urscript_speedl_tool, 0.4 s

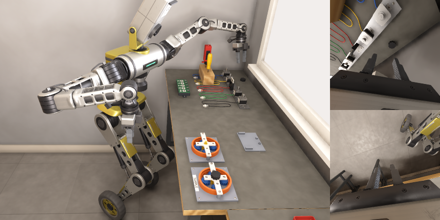R -112 656 887, 0 100 0, 5 0 100, 30. L 533 630 1741, 14 97 -22, 83 1 55, 46. Base. Camera 773, 2 51 86, 100 -4 0

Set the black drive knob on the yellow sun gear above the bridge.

speedl(in_tool([0.000, 0.000, 0.000, 0.00, 0.00, 0.00]), a=5) # right
rq_move(186) # right
speedl(in_tool([-0.011, 0.056, 0.147, -0.26, 0.01, -0.94]), a=5) # left
rq_move(149) # left
set_base([0.000, 0.000, 0.000])
